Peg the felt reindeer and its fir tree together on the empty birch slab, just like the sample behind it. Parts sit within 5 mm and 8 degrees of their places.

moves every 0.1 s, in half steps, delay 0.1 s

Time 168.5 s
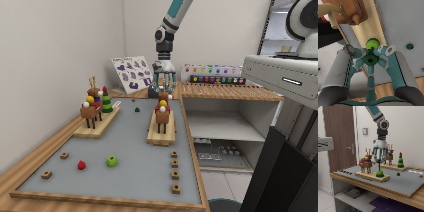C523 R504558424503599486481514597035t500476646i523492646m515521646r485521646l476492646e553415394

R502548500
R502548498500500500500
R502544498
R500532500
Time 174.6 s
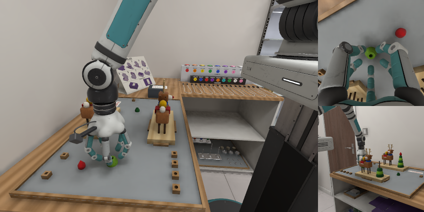C523 R460583341500600500481500598048t500468647i530490646m519526646r481525646l470491647e522439349

R504516504t500502500i499501500m499499500r501499500l502500500
R504528504m499498499l503500499
R502532502t500505498i494502498m496494498r504494498l507502497
R502522500t500502500i498501500m499498500r501498500l502501500
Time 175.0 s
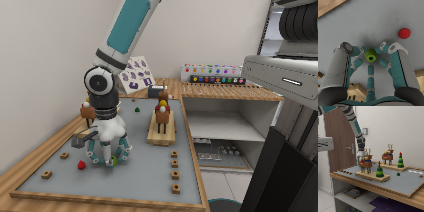C523 R461589341500600500482500598043t500471646i528491646m517524646r482524646l473491646e520443349

R502510500t500504501i497501501m498498501r502497501l503501501
R502500502502500500500t500503501i498501501m499498501r502498501
Rt500505500i497501500m498497500r503497500l504501500
R502500502500500500500t500506500i495502500m497496500r504496500l505501500
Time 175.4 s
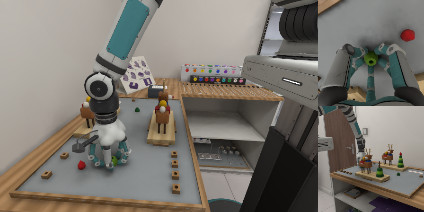C523 R461590341500600501482499598036t500474647i526492646m516522647r484521647l475492647e519444349

Rt500505500m497496500r503496500l505502500
Rt500500499i496501500m500501500r500500499l504502500
R502498502t500504498i497501498m497497498r503496498l504501498
R504480502t500508496i491503495m494492495r506491495l509503495
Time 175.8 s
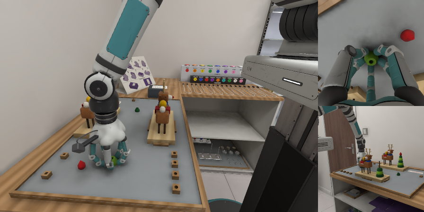C523 R461590341500600501481499598033t500476647i523493647m515520647r486520647l478493647e519444349

R502458504t500512495i486504492m491487492r510486492l514504492
R489438515t500511495i486504493m491486492l514505492
R477432532m491487493
R481434556
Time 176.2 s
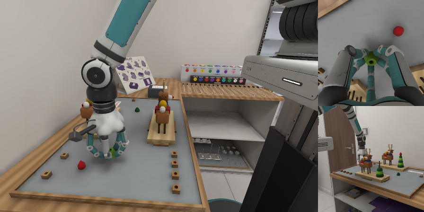C523 R458579344500600501481499598030t500478646i522493646m514519646r487519646l479493646e523437351

R492442580
R507448591
R519452594
R525456595
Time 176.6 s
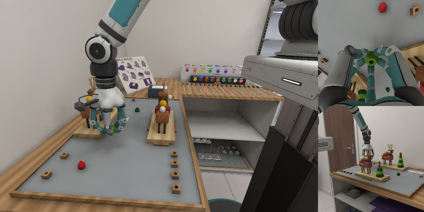C523 R458568362500600500481500598030t500478646i522493646m514519646r487519646l479493646e528430361

R531460595
R535460594
R537460592
R542460590
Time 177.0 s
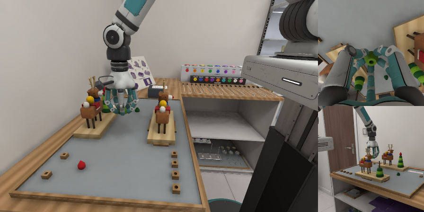C523 R465559382500600500481500598030t500478646i522493646m514519646r487519646l479493646e535422371

R546460589
R550458585
R554458584
R559460580
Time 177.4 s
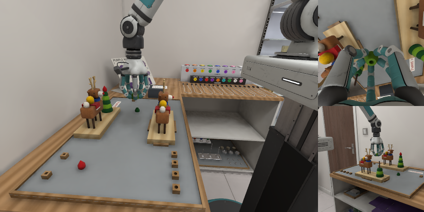C523 R475551401500600500481500598030t500478646i522493646m514519646r487519646l479493646e544416378

R563462578
R565462575
R569466573
R576476566
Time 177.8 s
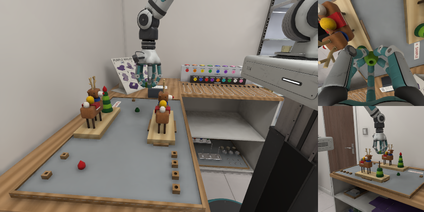C523 R489543417500600500481500598030t500478646i522493646m514519646r487519646l479493646e554410383

R579490554
R568518527
R550544501
R525552492r510488492
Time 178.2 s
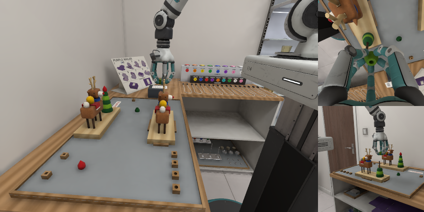C523 R503546424500600500481500598030t500478646i522493646m514519646r487519646l479493646e559408386

R509544495
R502526498
hold
hold
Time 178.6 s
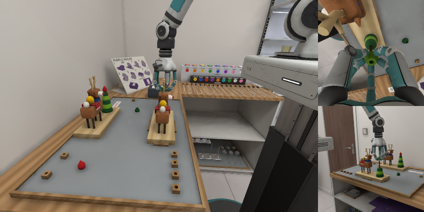C523 R504553424500600500481500598030t500478646i522493646m514519646r487519646l479493646e556410388

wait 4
R502498498
hold
hold
hold
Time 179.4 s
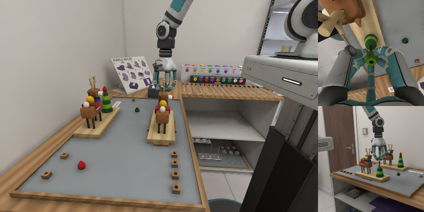C523 R504553423500600501481499598030t500478646i522493646m514519646r487519646l479493646e556410388

R502504498
R504508498
R504510498
R502514500
R502528500
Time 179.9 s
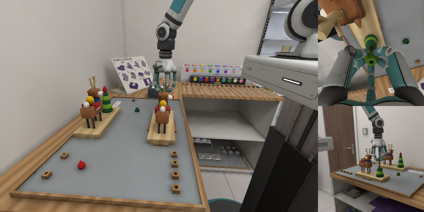C523 R504555423500600501481499598030t500478646i522493646m514519646r487519646l479493646e555411389

R502542500
R502548500
R502546500
R504534500
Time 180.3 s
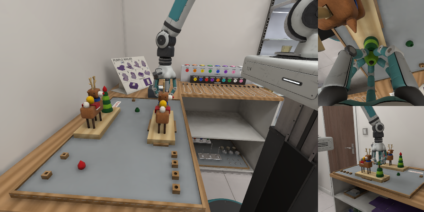C523 R504564423500600500481500598030t500478646i522493646m514519646r487519646l479493646e549417393

R504520500
hold
hold
R502500498
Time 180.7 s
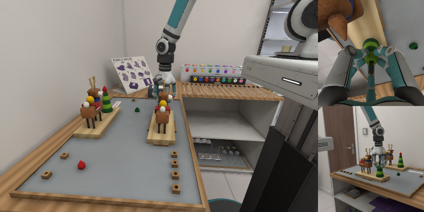C523 R504568424500600501481499598030t500478646i522493646m514519646r487519646l479493646e548418394

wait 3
Rt500505498i493502497m496493497r505494497l507503497
Rt500499500i499500500m500499500r500499500l501500500
Ri501500500m500501500r500501500l499500500
Rm500501500r500501500
Rt500500499i501500499m500501499r500501499l499500499
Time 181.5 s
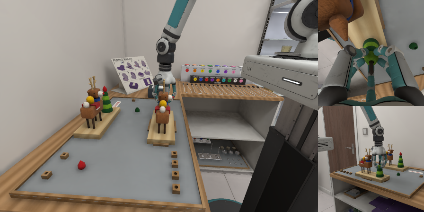C523 R504568423500600501481499598033t500476647i524493646m515521647r486520647l477493646e548418394

Rt500499500m501501500
Rt500494500i505498500m503504500r497504500l495498500
Rt500492500i506498500m504505500r496505500l494498500
Rt500495500i505498501m503504500
Ri502499501m501501500r498502500l497499501
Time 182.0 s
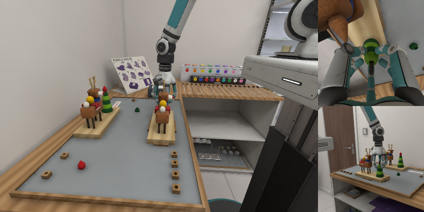C523 R504568423500600501481499598045t500470646i529491646m518525646r483525646l472491646e548418394

R502486500
R502468500
R503446506t500502500i497501500m499498500r501498500l502501500
R510426519t500503499i496501498m498497499r502497499l504501498
